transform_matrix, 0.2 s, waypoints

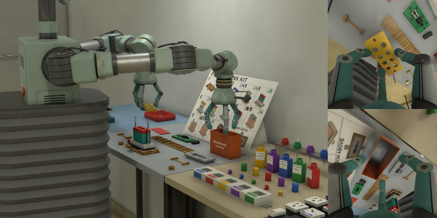R 628 -144 110, 0 0 -100, -97 -24 0, 85, tips 0 -51 147, 44 25 147, -44 25 146. L 416 135 155, 0 0 -100, 100 -9 0, 58, tips 0 39 147, 32 -18 146, -31 -18 146. Base. Camera -219 -1910 577, 32 93 -20, 94 -33 -1
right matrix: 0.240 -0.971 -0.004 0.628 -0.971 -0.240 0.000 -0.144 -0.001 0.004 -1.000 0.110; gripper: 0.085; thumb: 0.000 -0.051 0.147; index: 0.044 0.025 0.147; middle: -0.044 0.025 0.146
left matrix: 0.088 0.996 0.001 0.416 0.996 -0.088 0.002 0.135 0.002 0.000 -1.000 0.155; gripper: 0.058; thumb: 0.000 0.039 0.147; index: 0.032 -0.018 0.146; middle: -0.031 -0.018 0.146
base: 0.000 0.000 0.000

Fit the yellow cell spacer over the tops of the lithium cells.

right matrix: 0.240 -0.971 -0.004 0.627 -0.971 -0.240 0.000 -0.144 -0.001 0.004 -1.000 0.110; middle: -0.044 0.025 0.147
left matrix: -0.112 0.994 -0.001 0.379 0.994 0.112 0.002 0.071 0.002 -0.001 -1.000 0.155; gripper: 0.043; thumb: 0.000 0.030 0.145; index: 0.030 -0.012 0.145; middle: -0.028 -0.012 0.145
base: 0.000 0.000 -0.001
